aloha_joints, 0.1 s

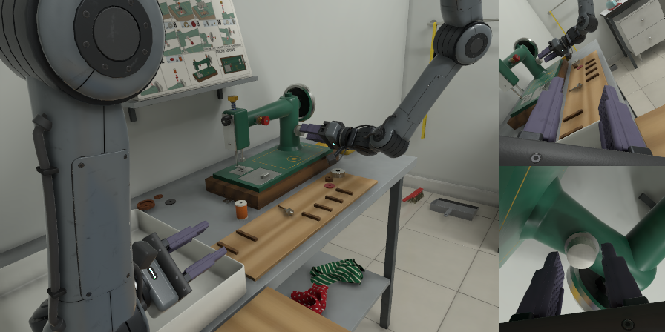R joints -9 28 -49 62 59 23 96, 412 -320 118, 100 0 0, 0 71 71, 40. L joints 2 51 -84 49 61 93 -156, 154 328 145, 1 -100 0, -72 -1 -69, 38. Torso joints 612. Base. Camera -226 606 449, 66 -66 -36, -73 -68 -7
[0.033, 0.890, -1.471, 0.859, 1.065, 1.631, -2.729, 0.40, -0.150, 0.481, -0.859, 1.088, 1.035, 0.404, 1.683, 0.43, 0.612, 0.000, 0.000, 0.000]

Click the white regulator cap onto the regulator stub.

[0.033, 0.890, -1.471, 0.859, 1.065, 1.631, -2.729, 0.40, -0.151, 0.481, -0.859, 1.089, 1.035, 0.404, 1.682, 0.13, 0.612, 0.000, 0.000, 0.000]
